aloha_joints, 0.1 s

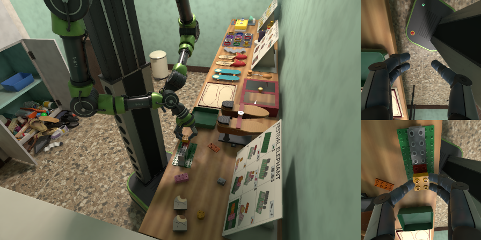R joints -54 -19 105 -21 -53 -144, 279 7 99, -4 -3 -100, -90 -44 5, 25, tips 0 -20 144, 12 22 146, -12 22 146. L joints -62 -41 114 40 -82 73, 61 109 93, 0 0 -100, -94 -35 0, 43, tips 0 30 146, 12 -30 147, -12 -30 147. Torso joints 816. Base. Camera 803 -517 869, -54 52 -66, 74 67 -8
[-1.079, -0.715, 1.996, 0.698, -1.435, 1.281, 0.34, 0.000, 0.030, 0.146, 0.012, -0.030, 0.147, -0.012, -0.030, 0.147, -0.951, -0.339, 1.826, -0.370, -0.933, -2.514, 0.20, 0.000, -0.020, 0.144, 0.012, 0.022, 0.146, -0.012, 0.022, 0.146, 0.816, 0.000, 0.000, 0.000]

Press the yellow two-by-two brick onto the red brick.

[-1.080, -0.715, 1.996, 0.698, -1.435, 1.282, 0.34, 0.000, 0.030, 0.146, 0.012, -0.029, 0.147, -0.012, -0.029, 0.147, -0.946, -0.338, 1.818, -0.363, -0.922, -2.515, 0.08, 0.000, 0.008, 0.130, 0.012, -0.002, 0.136, -0.012, -0.003, 0.136, 0.816, 0.000, 0.000, 0.000]
